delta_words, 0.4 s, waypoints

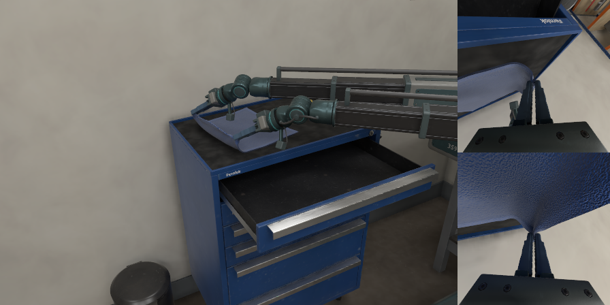R -163 543 1372, -77 51 39, -62 -40 -68, 4. L -3 543 1128, -76 51 40, -62 -39 -68, 5. Camera 1568, -3 47 88, 100 6 0

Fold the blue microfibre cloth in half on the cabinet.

R right 34 up 21 away 24 tipnear 12 ccw 7 tipleft 10 close 4 L right 34 up 20 away 25 tipnear 12 ccw 8 tipleft 10 open 2
